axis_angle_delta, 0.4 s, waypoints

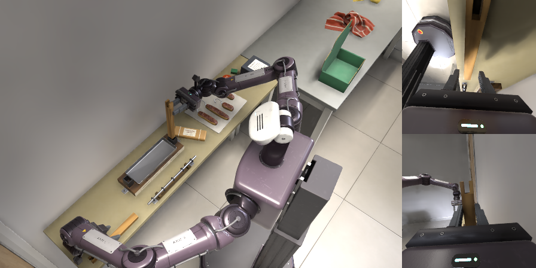R 522 -115 1063, 21 97 14, 98 -21 -1, 28. L 483 389 858, -9 -57 -82, 99 -16 0, 46. Base. Camera -26 623 2230, 27 -49 -83, -86 -51 2

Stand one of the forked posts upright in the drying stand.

right position: -0.1 0.0 -0.9; rotation: -0.27 0.71 0.65 0.7; gripper: 2.0
left position: 0.0 0.0 -0.1; rotation: 0.32 -0.94 0.14 0.2
base: 0.0 0.0 0.0
